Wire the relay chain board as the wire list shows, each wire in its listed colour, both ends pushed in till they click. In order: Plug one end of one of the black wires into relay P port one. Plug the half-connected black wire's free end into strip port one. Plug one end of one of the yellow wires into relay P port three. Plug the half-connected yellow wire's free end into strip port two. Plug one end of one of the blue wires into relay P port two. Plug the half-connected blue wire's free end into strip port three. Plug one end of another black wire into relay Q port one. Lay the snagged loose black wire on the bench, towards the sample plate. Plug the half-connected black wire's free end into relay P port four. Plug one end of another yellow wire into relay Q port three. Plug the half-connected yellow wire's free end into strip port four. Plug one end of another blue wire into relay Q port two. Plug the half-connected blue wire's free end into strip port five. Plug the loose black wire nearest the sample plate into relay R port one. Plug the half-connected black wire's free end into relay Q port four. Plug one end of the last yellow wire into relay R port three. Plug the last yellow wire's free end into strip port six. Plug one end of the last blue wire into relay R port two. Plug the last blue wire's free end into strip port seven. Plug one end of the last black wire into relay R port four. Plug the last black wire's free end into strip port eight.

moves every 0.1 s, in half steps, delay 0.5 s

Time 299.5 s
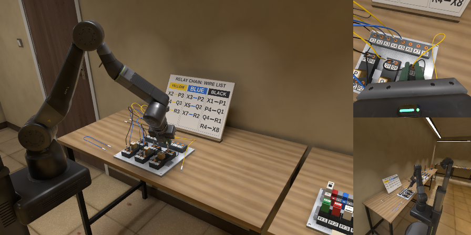C523 R479648528516583553596500471013e416521499

hold
R498502501
R498506501
R498508501500500500495
R497506499
R497508499
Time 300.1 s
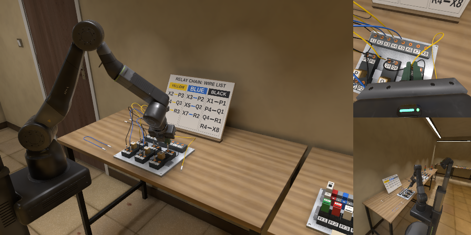C523 R479648527516583554596500471005e417521499

R498514501
R498520501
R496526502
R496530502
R496524502496500502500
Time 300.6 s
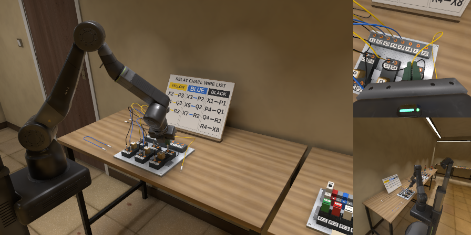C523 R479649527516583554596500471003e418522499

R496516502
R496504502
R496498502
hold
R498502501
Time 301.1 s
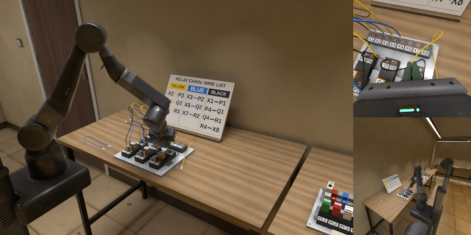C523 R479651527517582555596500471003e419523499

hold
hold
R498508501
R498514501
R498522501
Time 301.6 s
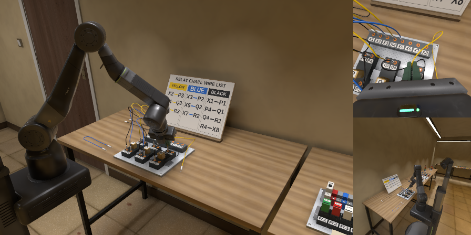C523 R479650527516583554596500471003e418522499

R496528500
R496528500
R496526502
R497514504
R497500504
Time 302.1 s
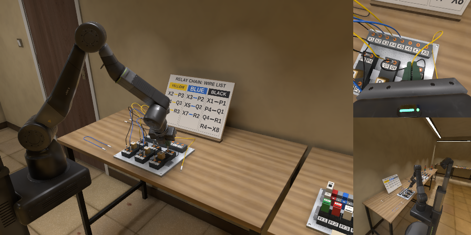C523 R479651527517583554596500471003e419523499

R497498504
hold
hold
hold
R496498502
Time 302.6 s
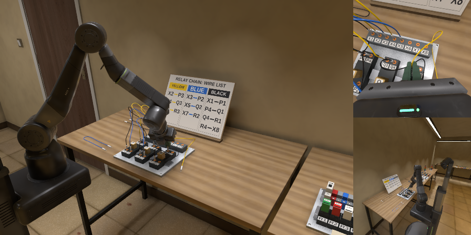C523 R479651527517582554596500471003e418523499

R498494501
hold
hold
hold
R497498499500500500512
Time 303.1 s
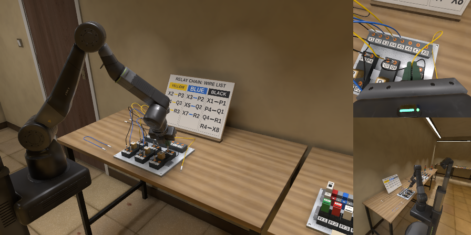C523 R479650527516583554596500471003e418522499

R497500499
hold
hold
hold
hold
hold
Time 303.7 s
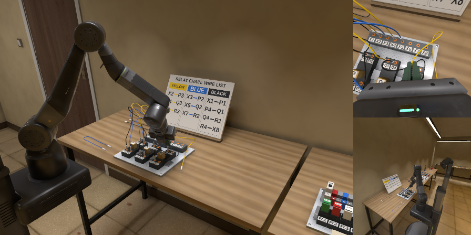C523 R479650527516583553596500471003e418522499

hold
hold
hold
hold
hold
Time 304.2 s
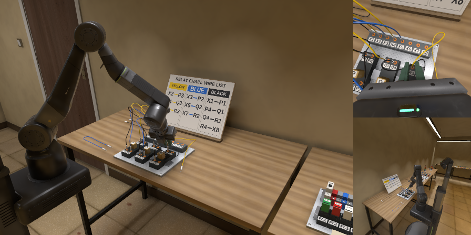C523 R479650527516583553596500471015e418522499

hold
hold
hold
hold
R495476494
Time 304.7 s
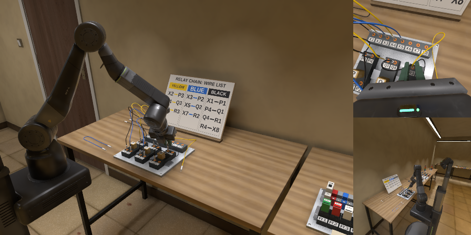C523 R479650527516583553596500471015e418522499

R493448486499500498516
R492418479494500501500
R492396479485502505500
R495378485473502508500
R500368487463504511500
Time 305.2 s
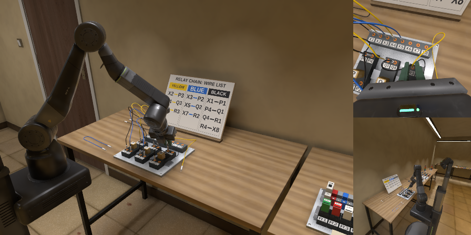C523 R479650527516583553596501471015e417521499

R508366483456506514500
R516380477454506515500
R533446462453506518500
R543522451453506518500
R537580461459504515500
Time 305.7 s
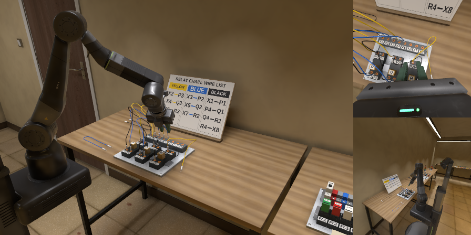C523 R478623522513591541595500470031e396510499

R520602477465502514500
R506596490472502511500
R502578495481502507500
R498542496490502502500
hold
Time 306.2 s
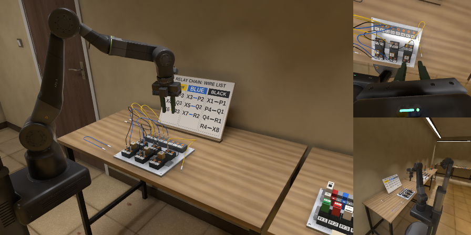C523 R485609513500600499593500464031e403514505

hold
hold
R508518503493490508496
R520536506484480517500
R528546509475474523500
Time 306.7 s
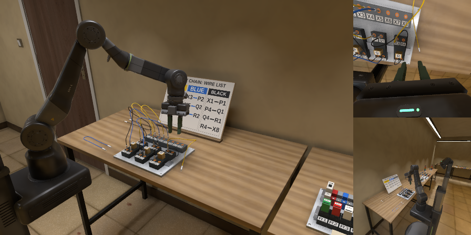C523 R488629511492598481593500462031e415522511

R528546509469472523500
R528548507466470523500
R528548509467472520500
R528546507476480516500
R522540505485488510500
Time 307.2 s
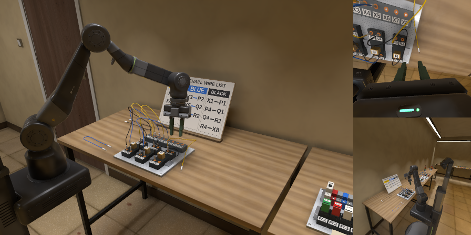C523 R491634511486595472596505471027e423530517

R512522501
hold
hold
R497498499500500500500
hold
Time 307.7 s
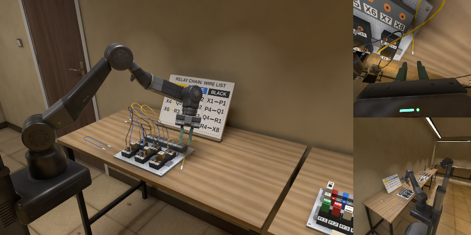C523 R499647514479581445598519491027e437551528

R495504494500500500496
R489510481498502501500
R483522468494504501500
R478532459494504501500
R477536460494504501500
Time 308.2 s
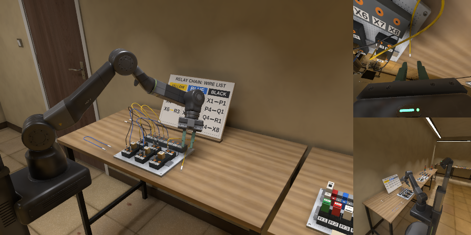C523 R500649514479579443598520491027e438552529

R477538460494504501500
R481538469494504501500
R487534477
R492526488498502501500
R496518495
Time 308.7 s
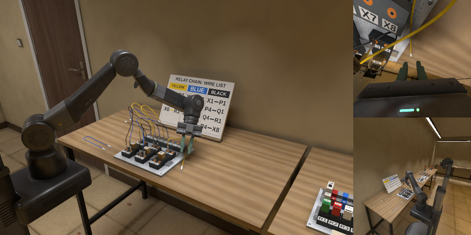C523 R497655506477577440597520488023e439553526

R497510499500500500500
R498502501
hold
hold
R498500501500500500478
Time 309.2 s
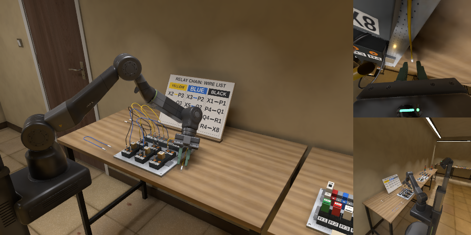C523 R493664500474574438597521485023e443558526

hold
hold
hold
hold
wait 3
R497492499
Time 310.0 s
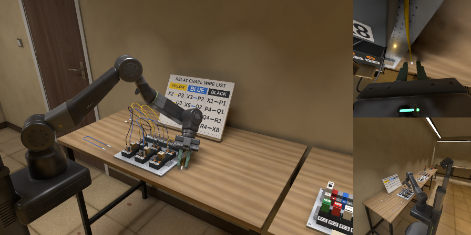C523 R494665500474574438597521485019e443558526

R497486499
R497476499
R496466500
R496470500
R498484501
hold
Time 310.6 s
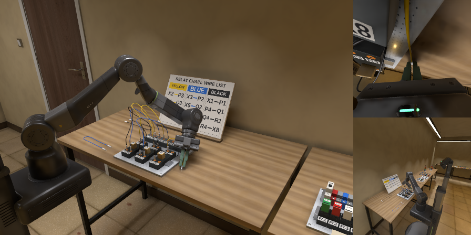C523 R494664500474574438597521485005e442557526

hold
hold
R496474506504498498500
R493450514509494496500
R491438522523486493500
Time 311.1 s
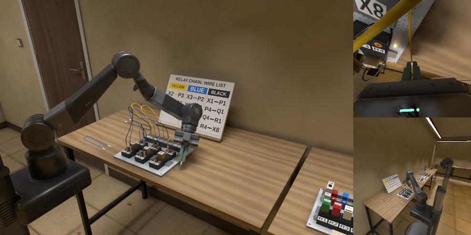C523 R494659500474574438597521485005e441554525

R491440528538476491500
R493446532547472491500
R492456535549472492500
R492466539549472497500
R491472542549472501500
R492478544549474506500
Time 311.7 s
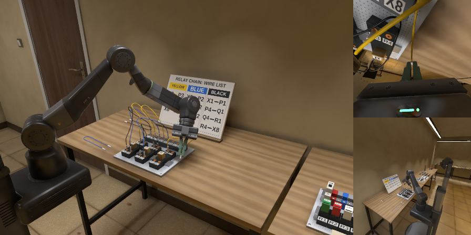C523 R493649504482582446598519495005e431540522

R491484546548474508500
R489490547549472510500
R488496550549472514500
R487500553548474517500
R487504557545474521500
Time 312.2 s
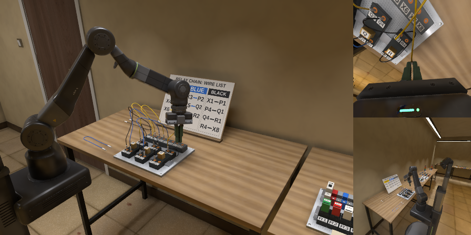C523 R491639514494599485596510528005e420526513

R484508561545476525500
R484516565543476526500
R483528563535480523500
R485538556525486519500
R488542536514492511500
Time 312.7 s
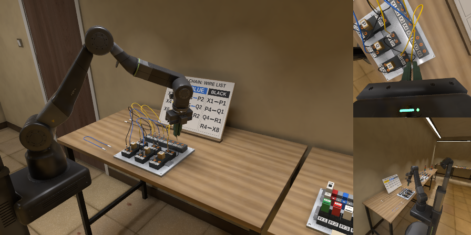C523 R489638528480595526585503553005e425529509

R492540517
R495524504
hold
hold
hold
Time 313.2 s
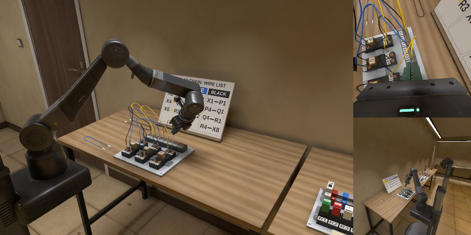C523 R485645544456576547573500568005e437543512

R495504498
R495510498
R496510497
R497508499
R497508499500500500500
R497508499
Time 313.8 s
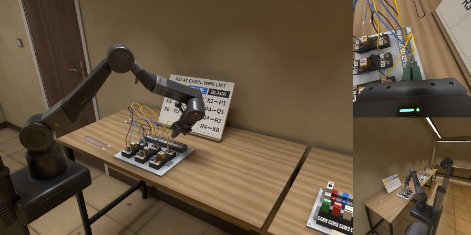C523 R485650546456576548573499568005e439545512

R497508499
hold
hold
R497508499
R497514499
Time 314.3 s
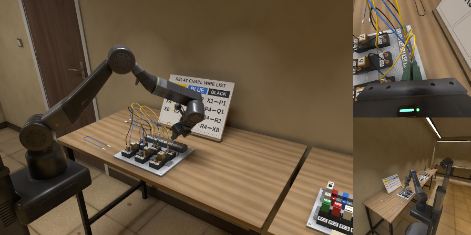C523 R485652545455575548573499568005e440547512

R497518499
R497520499
R497522499
hold
R496514500
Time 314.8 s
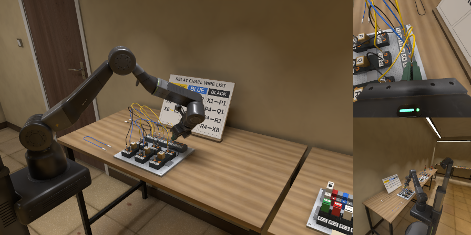C523 R485653545455575549573499568005e440548512

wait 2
R496508500
R496502500
R496498500
R496496500
hold
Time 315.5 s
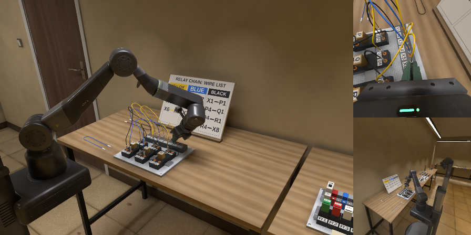C523 R485655545455574549573499568005e441549512

hold
R497498499501500502510
hold
R497500499500500500500
hold
hold
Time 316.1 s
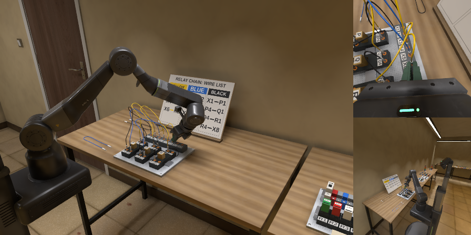C523 R485655545456576548573500568005e440548513

hold
hold
hold
R505474491
R516450483
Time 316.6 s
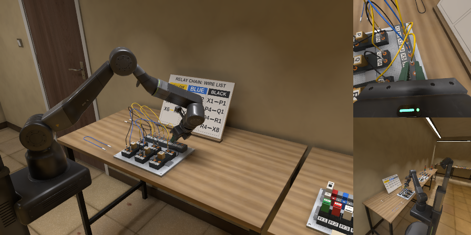C523 R485655545455575548573500568015e441548513

R539428475496500495500
R559416470491500491500
R575408471488500488500
R580406473484500485511
R560392482480498481500
R529376491479498479500
R489368501478500477500
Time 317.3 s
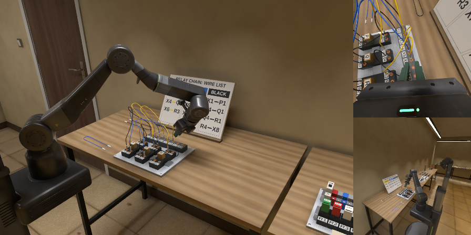C523 R493641540458578546573500568015e439544509

R458380504476500478500
R426410511476500478500
R408444515477500480500
R398474518480498481500
R396494518480498481500
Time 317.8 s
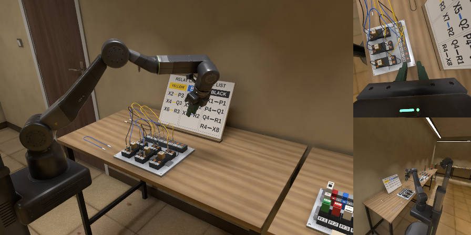C523 R505611536472591530573499569026e430535510

R391504518477500480500
R385506519476500478500
R377508521475498474500
R372510523473498475500
R372512523473500475500
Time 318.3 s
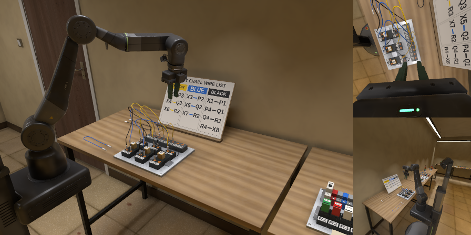C523 R482598541491599510572499569026e400514512

R375512522475500474500
R379512520475500476500
R383510520477500480500
R390512519478500482500
R391516518478500482500
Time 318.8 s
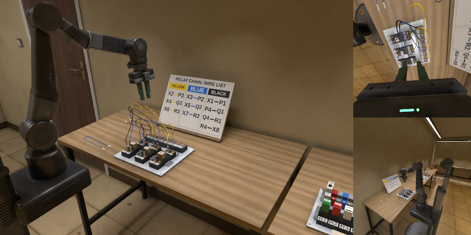C523 R449600547514598486572500570026e372504508

R392530520480500481500
R394548519480500481500
R405574519477502480500
R419596516477502480500
R442614512479502483500
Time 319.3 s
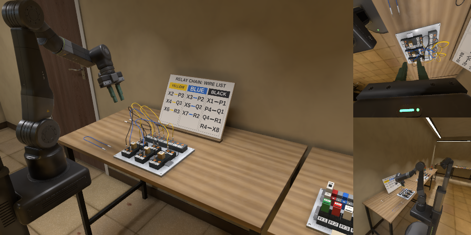C523 R418604552535587466571499570026e360502506

R459622506482502484500
R471618505484502485500
R477604502489500490500
R483584501493500494500
R487564500
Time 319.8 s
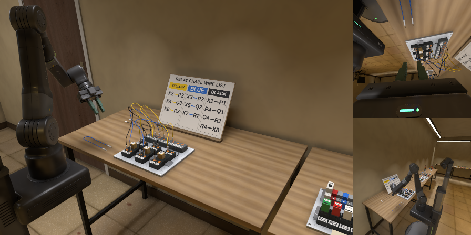C523 R395624557551570450570499571026e353510533

R493536499
hold
hold
R502498499500500500500
hold
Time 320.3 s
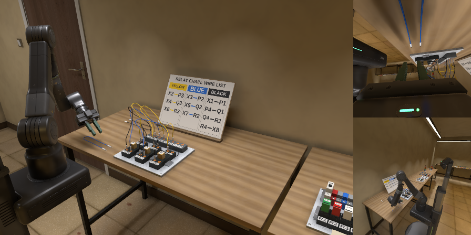C523 R388650558557560444571500571026e345529562

R503502496500500500493
R513518485
R526534475501498502500
R531542472
R527542474503498501500
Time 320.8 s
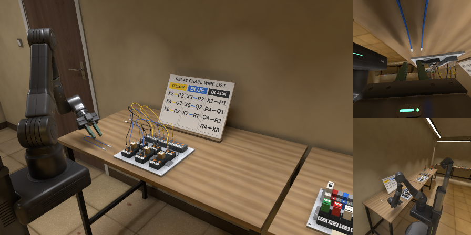C523 R388652558557560444571500571026e345530563

R518536482503498501500
R508528489
R504520494
R503512496
R501506497
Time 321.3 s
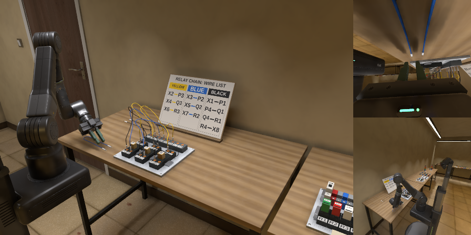C523 R394660553557561444570500571019e349536569

hold
hold
R499502498501500502482
hold
hold
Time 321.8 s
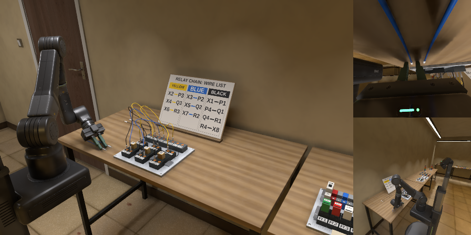C523 R395665552557561445569500572019e350540573

hold
hold
hold
R501496497
R501490497
R501478497
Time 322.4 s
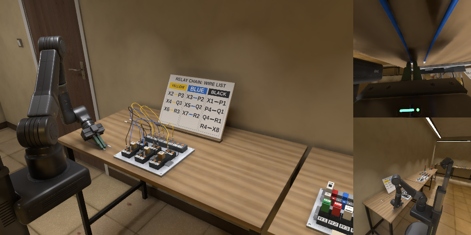C523 R395665552557561445569500572005e350540573

R501468497
R501470497
R499484498
hold
hold
hold
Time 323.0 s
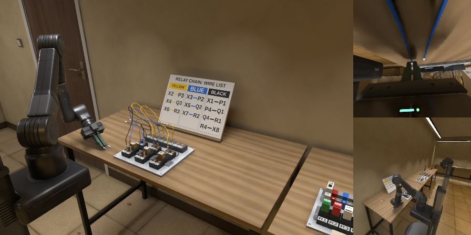C523 R395661552557562445569500572005e350536569

hold
hold
R503500496
R505500496
hold
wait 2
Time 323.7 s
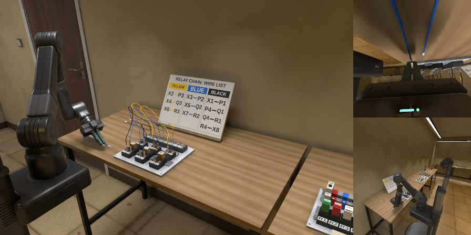C523 R395659552557562445569500572005e350534568

R501472497
R504440494
R507412492505500502500
R507394492509502505500
R509380491510502506500
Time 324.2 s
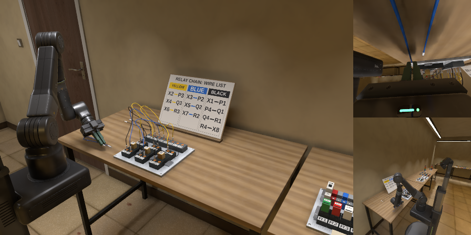C523 R396659552557562445570500572005e350534568

R509374491512502506500
R509372491512504506500
R511372490512504506500
R509372491514506507500
R509370491516506506500
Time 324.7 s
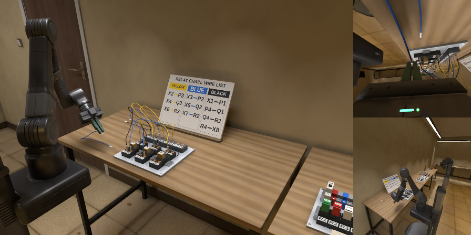C523 R397636551554567449570498571005e353515542

R509370491516506506500
R510372493519508507500
R510372493519508507500
R510372493518508505500
R510372493520510504500
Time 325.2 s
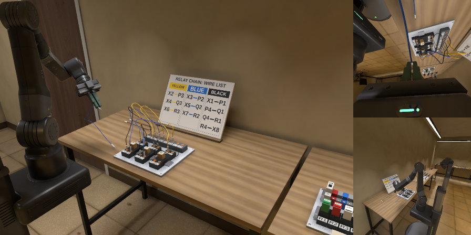C523 R399601549548576456573494568005e355502503

R514372491521510503500
R527376483521510503500
R543386473521510503500
R562406462521512503500
R574428451521512501500
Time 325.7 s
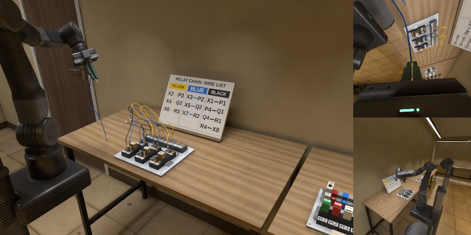C523 R402566546540586468578486561005e353502479

R581452446519510498500
R583472447519510498500
R583486447517510499500
R584494449516510497500
R585498446516510497500
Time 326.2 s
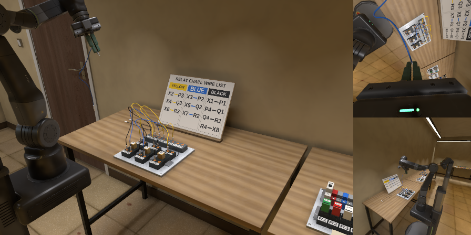C523 R415539538534592483584478549005e347503472

R589498445518510496500
R592498443518510496500
R597500439517512494500
R604500435519512493500
R607498432521514492500
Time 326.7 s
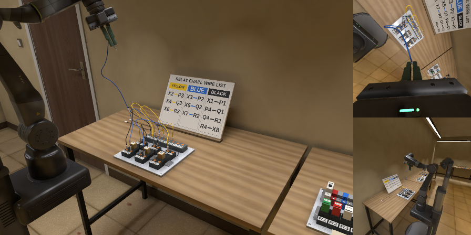C523 R436535523534594496588470537005e341502478

R611498430521514492500
R611498430518514491500
R611498430518512491500
R609498431517512490500
R609498431517512490500
